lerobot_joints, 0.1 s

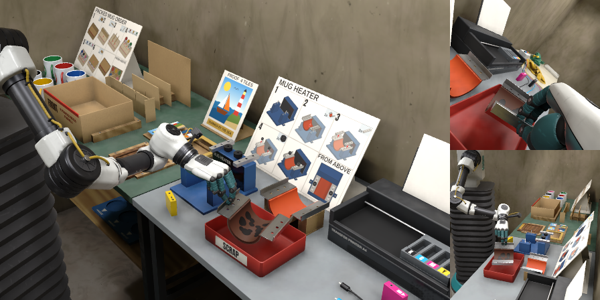R joints -20 47 97 -16 -85 104, 285 -628 125, 1 -41 -91, 4 -91 41, 0, tips 15 44 123, 24 56 125, 6 55 125, -10 43 56, -22 42 51. Torso joints 440. Base. Camera -768 -1302 952, 74 48 -48, 54 -84 0
{"j1.pos": -20.2, "j2.pos": 47.4, "j3.pos": 96.8, "j4.pos": -15.9, "j5.pos": -85.2, "j6.pos": 104.4, "grip.pos": 0, "thumb_x.pos": 15.2, "thumb_y.pos": 43.8, "thumb_z.pos": 122.5, "index_x.pos": 24.1, "index_y.pos": 55.7, "index_z.pos": 124.8, "middle_x.pos": 5.9, "middle_y.pos": 55.0, "middle_z.pos": 125.4, "ring_x.pos": -10.1, "ring_y.pos": 42.7, "ring_z.pos": 55.7, "little_x.pos": -21.9, "little_y.pos": 42.2, "little_z.pos": 50.8, "t1.pos": 439.6, "forward.pos": 0.0, "left.pos": 0.0, "turn_left.pos": 0.0}

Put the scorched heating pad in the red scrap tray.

{"j1.pos": -17.4, "j2.pos": 41.8, "j3.pos": 90.7, "j4.pos": -21.7, "j5.pos": -80.8, "j6.pos": 103.6, "grip.pos": 0, "thumb_x.pos": 23.2, "thumb_y.pos": 86.8, "thumb_z.pos": 90.5, "index_x.pos": 17.1, "index_y.pos": 26.7, "index_z.pos": 107.8, "middle_x.pos": 4.0, "middle_y.pos": 27.1, "middle_z.pos": 104.6, "ring_x.pos": -10.3, "ring_y.pos": 42.2, "ring_z.pos": 56.1, "little_x.pos": -21.6, "little_y.pos": 42.0, "little_z.pos": 50.6, "t1.pos": 439.6, "forward.pos": 0.0, "left.pos": -0.1, "turn_left.pos": 0.0}
